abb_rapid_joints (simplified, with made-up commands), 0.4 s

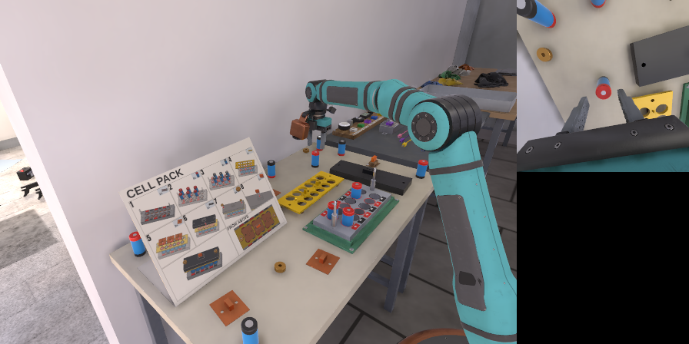R joints 36 24 73 0 82 -116, 740 -495 104, 0 0 -100, -98 18 0, 52. Base. Camera 284 624 605, 50 -73 -46, -84 -54 -5
MoveAbsJ [36.1,24.4,73.4,0.3,81.9,-115.8], v10, fine, tool0;
g_MoveTo 52.2;
Set_base [0.0,0.0,0.0];

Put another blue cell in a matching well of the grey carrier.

MoveAbsJ [36.0,24.4,75.9,0.3,79.4,-115.8], v40, fine, tool0;
